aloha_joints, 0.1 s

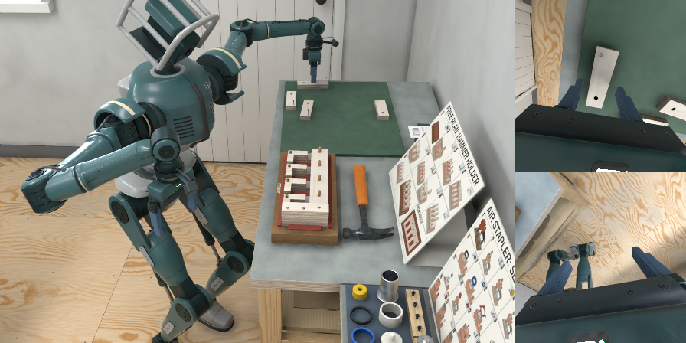R joints 106 78 -82 121 -75 108 -134, 344 -338 1042, 0 0 -100, 0 -100 0, 110. L joints 83 120 -89 68 95 -87 -19, 78 757 919, -1 0 -100, 55 -83 0, 58. Torso joints 351. Base. Camera 1142 -1074 1899, -49 66 -56, 81 58 -3
[1.444, 2.099, -1.554, 1.186, 1.661, -1.512, -0.331, 0.53, 1.844, 1.354, -1.429, 2.104, -1.302, 1.889, -2.344, 1.00, 0.351, 0.000, 0.000, 0.000]

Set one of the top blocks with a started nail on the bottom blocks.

[1.468, 2.090, -1.627, 1.180, 1.670, -1.458, -0.328, 0.53, 1.844, 1.355, -1.429, 2.104, -1.302, 1.889, -2.344, 1.00, 0.351, 0.000, 0.000, 0.000]
